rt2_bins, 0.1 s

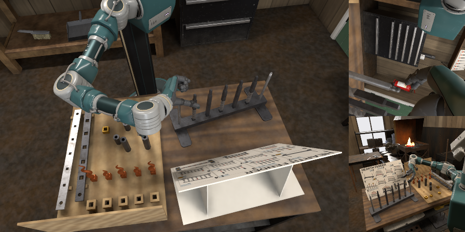R 494 -210 204, 40 78 -48, -89 46 2, 86, tips 15 -3 124, 24 98 126, 6 99 125, -10 40 66, -22 39 60. Base. Camera 799 -569 823, -39 36 -85, 72 70 -4

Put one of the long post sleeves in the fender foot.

0 124 117 132 121 142 112 66 128 129 129 128 125 128 128 124 128 128 128 128 128 128 128 128 128 128
